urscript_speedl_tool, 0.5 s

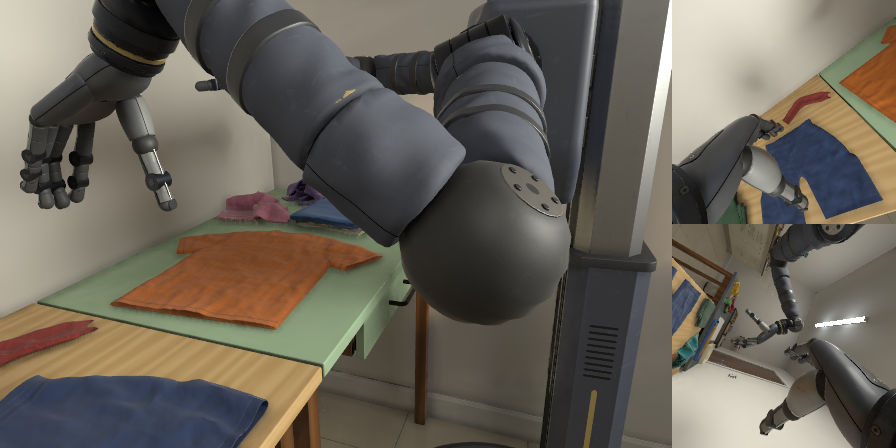R -177 10 730, -84 6 -54, 52 -21 -83, 96, tips 15 -12 123, 21 106 124, 4 106 125, -13 107 122, -28 104 102. L -218 112 457, 0 100 0, 94 0 -34, 96, tips 15 12 123, 21 -106 124, 4 -106 125, -13 -107 122, -28 -104 102. Base. Camera 1201, -1 31 95, 100 4 0

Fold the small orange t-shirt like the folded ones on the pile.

speedl(in_tool([0.220, -0.040, -0.036, 0.85, 1.13, 1.45]), a=5) # right
rq_move(0) # right
set_thumb([0.000, 0.000, 0.000]) # right
set_index([0.000, 0.000, 0.000]) # right
set_middle([0.000, 0.000, 0.000]) # right
set_ring([0.000, 0.000, 0.000]) # right
set_little([0.000, 0.000, 0.000]) # right
speedl(in_tool([0.000, 0.001, 0.000, 0.00, 0.00, 0.00]), a=5) # left
rq_move(0) # left
set_thumb([0.000, 0.000, 0.000]) # left
set_index([0.000, 0.000, 0.000]) # left
set_middle([0.000, 0.000, 0.000]) # left
set_ring([0.000, 0.000, 0.000]) # left
set_little([0.000, 0.000, 0.000]) # left
set_base([0.000, 0.000, 0.000])
